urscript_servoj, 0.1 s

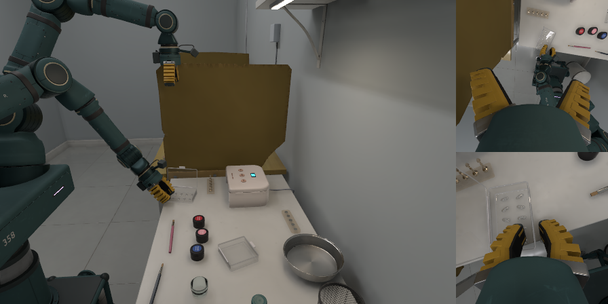R joints -69 86 -25 90 -65 25 133, 481 222 28, 63 -13 -77, -19 -98 0, 25. L joints 6 14 -1 90 -20 74 -1, 516 330 417, 0 0 -100, 0 -100 0, 87. Torso joints 103. Camera 646 -634 534, 6 93 -37, 100 -7 0
servoj([-1.2067, 1.4928, -0.4315, 1.5763, -1.1338, 0.4351, 2.3297]) # right
rq_move(183) # right
servoj([0.0970, 0.2417, -0.0187, 1.5755, -0.3569, 1.2996, -0.0231]) # left
rq_move(1) # left
set_torso([0.103])

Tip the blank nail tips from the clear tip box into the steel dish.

servoj([-1.2081, 1.4924, -0.4343, 1.5797, -1.1355, 0.4315, 2.3329]) # right
rq_move(255) # right
